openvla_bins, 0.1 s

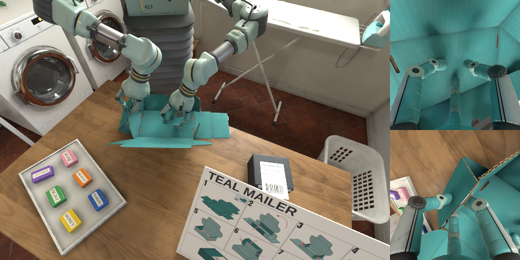R -246 -76 743, -42 64 65, 91 27 32, 0, tips 0 -14 143, 5 -2 145, -4 -1 145. L -95 -36 789, -43 65 62, -81 2 -58, 34, tips 0 25 147, 21 -12 146, -21 -12 147. Base. Camera 1466, 5 -58 -81

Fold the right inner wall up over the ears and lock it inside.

137 125 124 128 129 127 44 128 128 128 128 128 128 128 128 128 128 128 128 128 128 128 84 128 128 128 128 128 128 128 128 128 128 128 128
